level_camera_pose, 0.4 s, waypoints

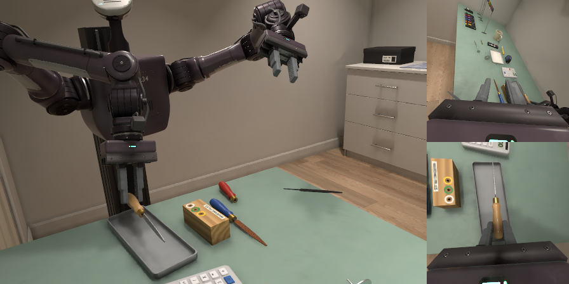R -199 325 638, 3 90 -43, -82 -23 -53, 21. L 155 104 762, -10 49 -87, -90 -42 -14, 32. Camera 394, -2 32 95, 100 7 0
R450581410503590457418477447021 L539526441490549413410458486032

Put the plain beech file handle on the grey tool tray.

R450589409503590457418477447000
